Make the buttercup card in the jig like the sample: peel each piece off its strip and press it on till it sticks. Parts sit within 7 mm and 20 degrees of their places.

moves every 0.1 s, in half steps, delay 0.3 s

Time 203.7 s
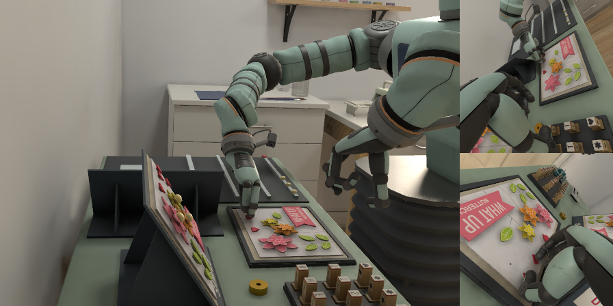C515 R513584460501600494514494401011t514523590i514556591m505536562e526528555 L542553399500600500559500419026t513487591i513435592m506464563e621484369

R511464559
R514476580500500500500t500500499e503476574
R516488592503500500500
R517496598
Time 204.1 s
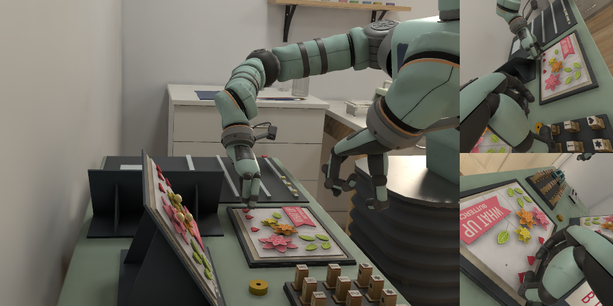C515 R514579464501600494514494401012t514522591i514557592m505536562e525524562 L542554398500600500559500419026t513487591i513435592m506464563e621484369

R517500601
R515498599503500500500
R515496599
R517498598
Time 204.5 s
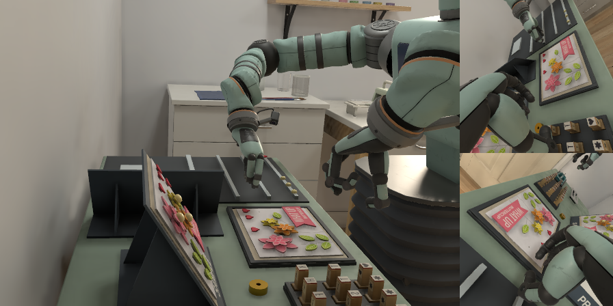C515 R516577482500600495514495401012t514522590i514557592m505536562e527521576 L542553399500600500559500419026t513487591i513435592m506464563e621484369

R518500599504500498500
R517498601
R515498599
R515498599503498500500
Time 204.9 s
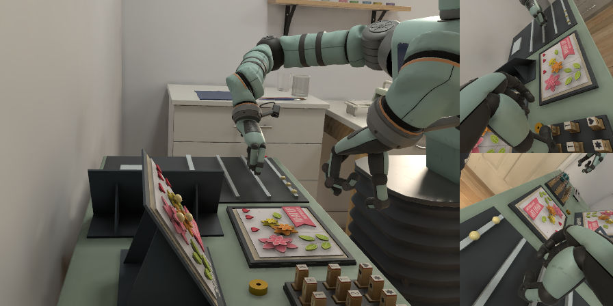C515 R520577505500600496513496401012t514522590i514557592m505536562e537517600 L542553398500600500559500419026t513487591i513435592m506464563e621484369

R515498599
R515500599503500500500
R515500599e559464542
R517498598504500498500
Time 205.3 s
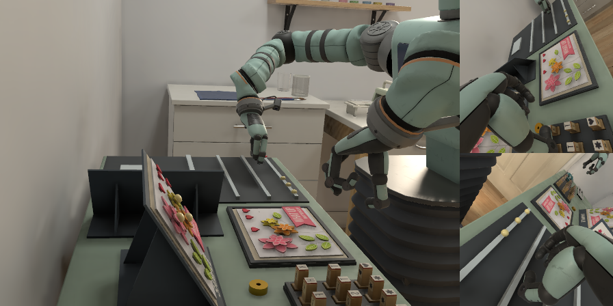C515 R522577524500600497514498401012t514522590i514557592m505536562e547514611 L542553399500600500559500419026t513487591i513435592m506464563e621484369

R515498594
R512504578
R509508560
R506506534
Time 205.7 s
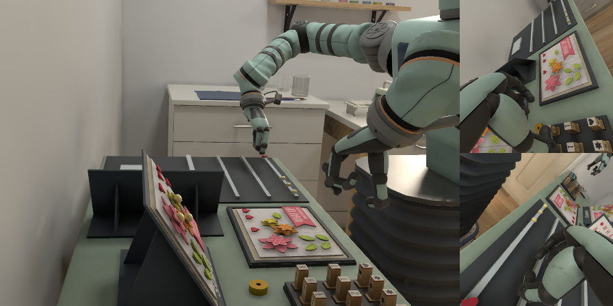C515 R526577549500600499514500401012t514522590i514557592m505536562e564504624 L542553399500600500559500419026t513487591i513435592m506464563e621484369

hold
hold
R503496500502500501500
hold
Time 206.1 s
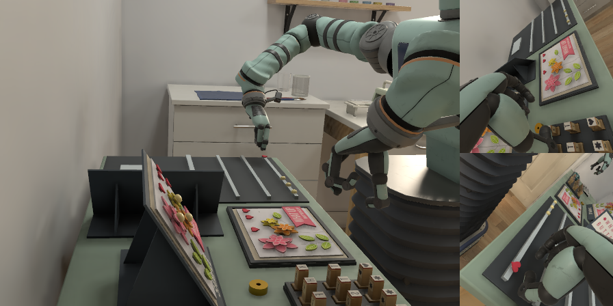C515 R527579559500600500514500401012t514522590i514557592m505536562e568502626 L542553399500600500559500419026t513487591i513435592m506464563e621484368

hold
hold
hold
R500498500
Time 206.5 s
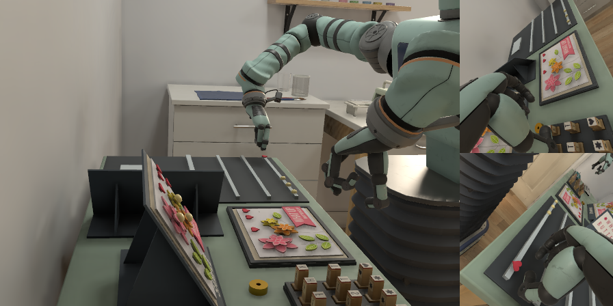C515 R527579559500600500514500401012t514522590i514557592m505536562e569502626 L542553399500600500559500419026t513487591i513435592m506464563e621484369

R500498497
R501498498
hold
hold
R513514503
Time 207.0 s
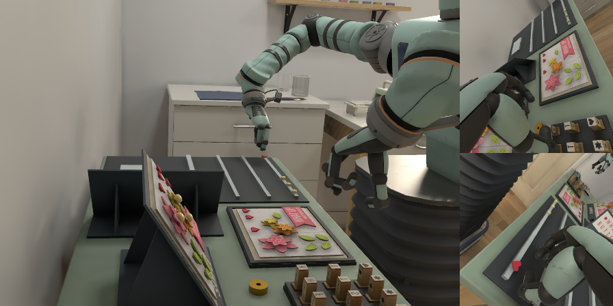C515 R527579559500600500514501401012t514522590i514557592m505536562e568502626 L542553399500600500559500419026t513487591i513435592m506464563e621484369

R520528504498500499500
R515526504
R506518502
hold
R503500500
